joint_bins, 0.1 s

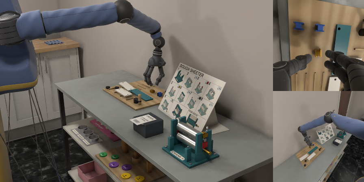R joints 97 1 -122 60 -73 29 -47, 890 36 85, -17 -4 -99, -95 -26 17, 33, tips 0 -29 176, 15 27 178, -15 27 178. Torso joints 750. Base. Camera 195 -2004 812, 26 90 -34, 96 -28 -3

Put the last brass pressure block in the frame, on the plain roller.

126 128 127 128 130 127 125 55 128 128 128 128 128 128 128 128 128 128 128 128 128
